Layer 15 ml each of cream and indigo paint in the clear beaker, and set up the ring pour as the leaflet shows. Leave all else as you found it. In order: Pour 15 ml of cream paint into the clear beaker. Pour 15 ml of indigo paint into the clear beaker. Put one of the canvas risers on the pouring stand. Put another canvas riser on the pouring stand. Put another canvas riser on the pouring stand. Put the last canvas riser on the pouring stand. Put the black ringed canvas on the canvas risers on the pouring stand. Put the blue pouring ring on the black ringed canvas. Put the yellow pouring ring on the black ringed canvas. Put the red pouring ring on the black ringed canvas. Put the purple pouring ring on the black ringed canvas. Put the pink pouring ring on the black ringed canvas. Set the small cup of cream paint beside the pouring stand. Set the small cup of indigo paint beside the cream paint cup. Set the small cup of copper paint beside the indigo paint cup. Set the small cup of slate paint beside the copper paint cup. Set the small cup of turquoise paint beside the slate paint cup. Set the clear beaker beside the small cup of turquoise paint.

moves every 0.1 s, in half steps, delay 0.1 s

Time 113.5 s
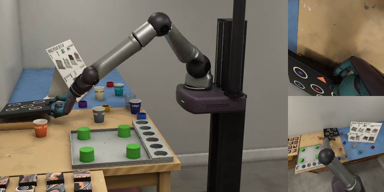C514 R398616670401514507514599499009t515534624i523559625m503558625r490541558l479541552e516528678

R585442430t503538480m502483490r500501499
R596452421502500501500
R601462418e590484465
R603468417t501538480m502484492r499501499e588488467
R605474417502502501500e585492470
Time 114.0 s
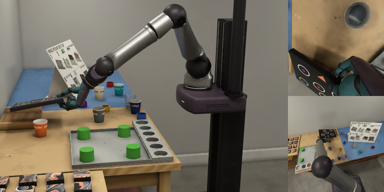C514 R416603654401514506514599500009t517533624i523559625m503556624r490542557l478542551e532520674

R606476416e580494472
R606480416502500501500e575500475
R606484414502500501500e572504476
R606486414t501539479m504483491e567508479
R606490414502500501500e562512477
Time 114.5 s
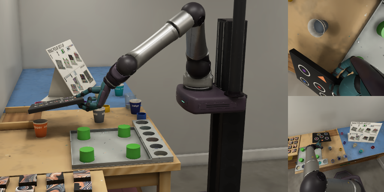C514 R439599636401515507515599501009t516533624i522559625m501556624r489542556l478542551e549519669

R606494414m502484491e557514478
R606498416502500501500t500538480m498485493e554518475
R606500414e552524474
R606504414502500501500t503539480i498485494m496483492e548528473
R606508414t505538480m498481491e544534472
